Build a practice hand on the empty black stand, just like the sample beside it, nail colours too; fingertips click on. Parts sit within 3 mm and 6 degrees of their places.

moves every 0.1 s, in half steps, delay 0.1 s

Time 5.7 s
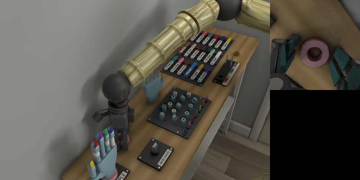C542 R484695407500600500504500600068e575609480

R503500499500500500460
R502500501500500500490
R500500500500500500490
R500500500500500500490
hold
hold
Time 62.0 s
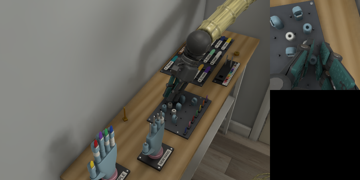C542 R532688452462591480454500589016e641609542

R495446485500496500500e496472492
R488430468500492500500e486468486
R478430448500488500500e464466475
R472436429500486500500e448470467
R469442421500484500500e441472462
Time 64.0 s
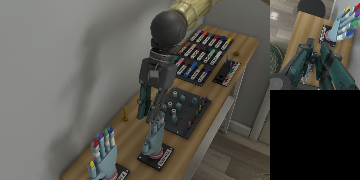C542 R507641383478591465416500554016e594590499

hold
hold
hold
R501504503
R501508503
R501512503
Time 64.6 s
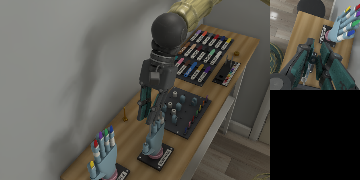C542 R507642383477591465416500554016e594590499

R502512501
R500510500
R500506500
hold
hold
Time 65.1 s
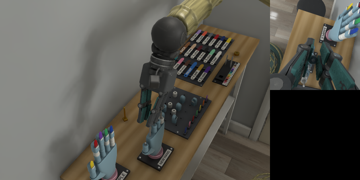C542 R507644384477591465416500554016e593591500

hold
R500516500e497514503
R500536500e494522504
R500550500e494524504
R502552501e494524504
R502544501
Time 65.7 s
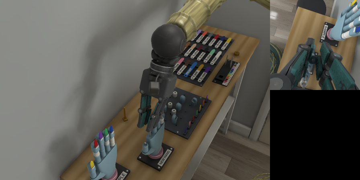C542 R507651384477591464416500554016e593595501

R500532500
R500518500
hold
hold
R500500500
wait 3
R500500500500500500510
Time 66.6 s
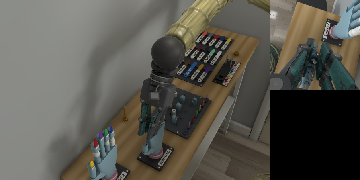C542 R507658384477591464416500554016e592598501

R500500500500500500509
hold
hold
R500498500
R500488500
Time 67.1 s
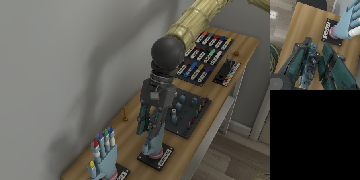C542 R507658384477591464416500554025e592598501

R500472500
R500442500e507478498
R501418503e511468498
R511430529503502499500e525466513
R526466564506506496500e542476536
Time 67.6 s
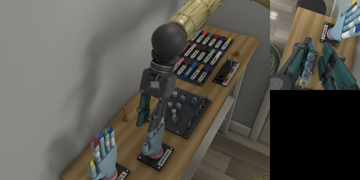C542 R507646384477591464416500554025e593593501

R532502588506510496500e551492552
R535528598506510496500e557504561
R535544598506510494500e556510558
R535548598507510492500e554512556
R535552593506508494500e554514551
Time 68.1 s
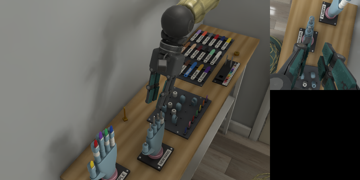C542 R515647406478593471420500560025e607591514

R533556591506508494500e553516549
R534560589506510494500e548520543
R532560590508510494500e550522543
R533562591508508494500e553522542
R534558589506508494500e550520537
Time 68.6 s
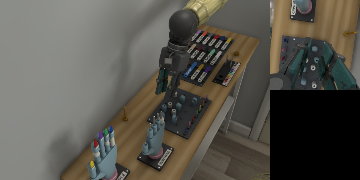C542 R524663432480596478426500567025e622596528

R532558588506510494500e551520535
R531558585506510494500e548522532
R528550571505508493500e540518525
R522536552504506495500e530512517
R511518529
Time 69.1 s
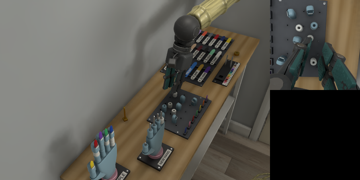C542 R533678455484597484432501573025e635602537

R502506511
hold
hold
hold
hold
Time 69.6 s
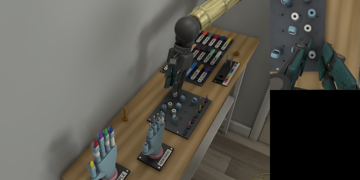C542 R534681459485598486433500574025e637603539

R501512498
R500526500
R500532500
R500532500e495518502
R501528498e495520502
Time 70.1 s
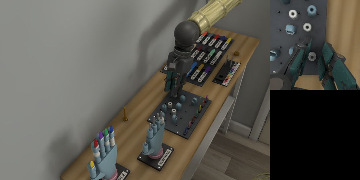C542 R534686459485598486433500574025e636605539

R500524500e497518503
R500514500
hold
hold
hold
R500500500500500500475
